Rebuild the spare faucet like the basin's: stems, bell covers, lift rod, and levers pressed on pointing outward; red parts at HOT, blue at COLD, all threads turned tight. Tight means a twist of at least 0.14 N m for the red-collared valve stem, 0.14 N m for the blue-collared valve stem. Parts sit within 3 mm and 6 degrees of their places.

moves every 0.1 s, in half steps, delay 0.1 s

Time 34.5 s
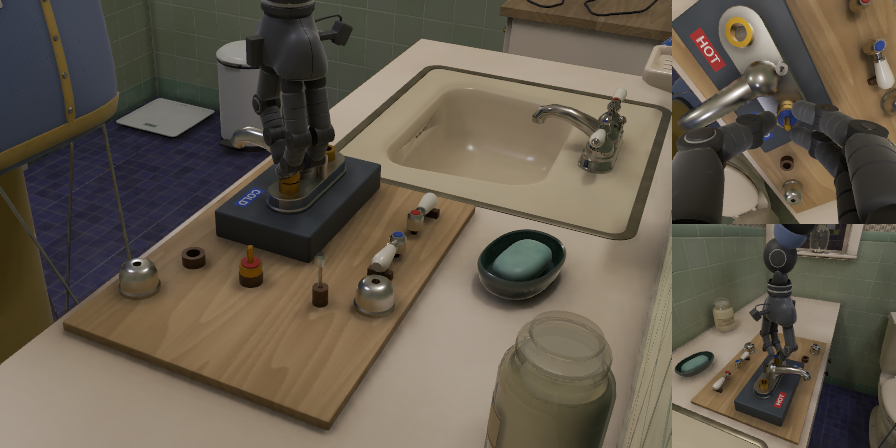C531 R488604468499600500552500414015t500481677i515517678m485518678e424457402

R500506503t500502499i500499500m500498499
R500514503499506498500t500507498i500496499m500495498
R500512503500540500500t500502500i500499500m500498500
R500504503500578500500t500503499i500498500m500498500e509524481
R502506503500594500500m500497500
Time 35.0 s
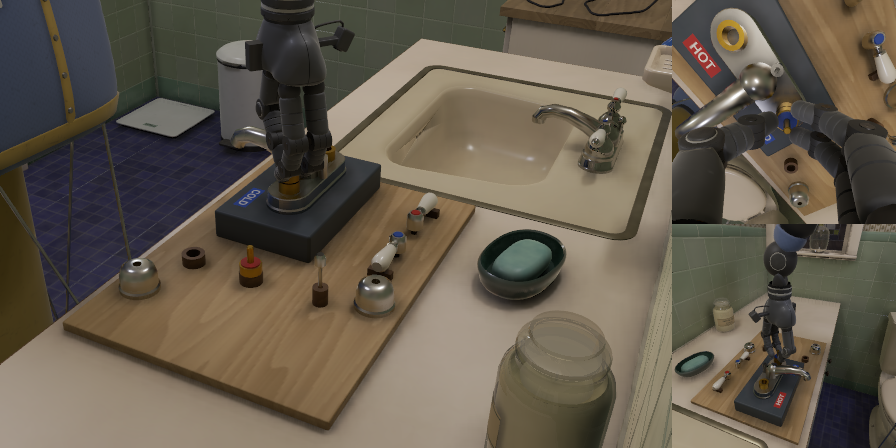C531 R488606468500600500540500408012t500483676i515516677m485517677e425459400

R502506503500596500500e509528479
R501506502500598500500
R501506502500596500500e507526480
R501506502500596500500
R501506502500598500500
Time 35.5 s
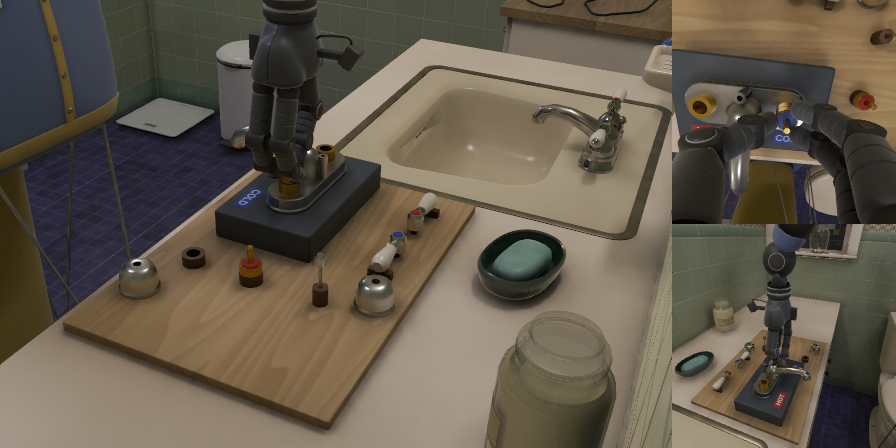C531 R489606468500600500452500412012t500482676i515516677m485517677e426465396

R501506502500598500500e506528478
R500506500500598500500
R500506500500596500500e506526481
R500506500500596500500
R498506501500596500500e506526481
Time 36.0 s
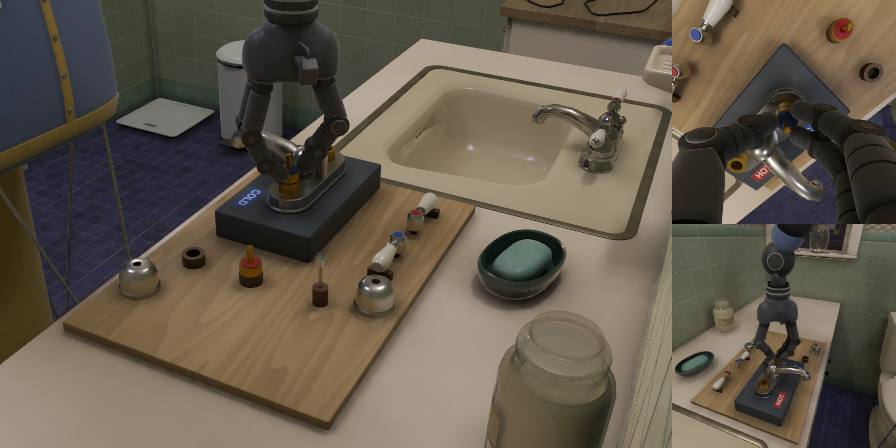C531 R489606468500600500401500486012t500483676i515516678m485517678e427470391

R498506501500596500500
R498506501500596500500e505526484
R498506501500598500500
R498506501500598500500e505526484
R498506501500596500500
